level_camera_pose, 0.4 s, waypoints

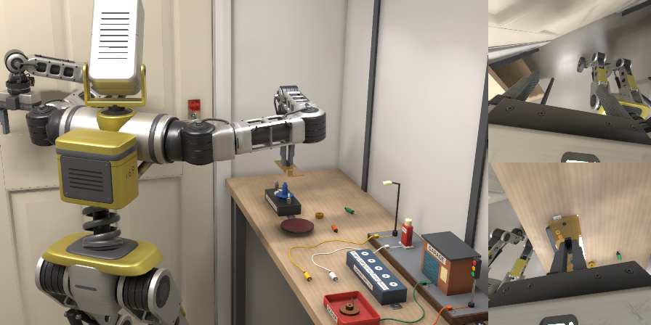R 138 717 2014, 0 100 1, 97 -1 26, 11. L -643 601 1931, 0 100 0, 95 0 -32, 110. Base. Camera 846, 0 34 94, 100 -1 0
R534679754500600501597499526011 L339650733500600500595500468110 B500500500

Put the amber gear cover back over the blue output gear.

R530683744500600500597500526000
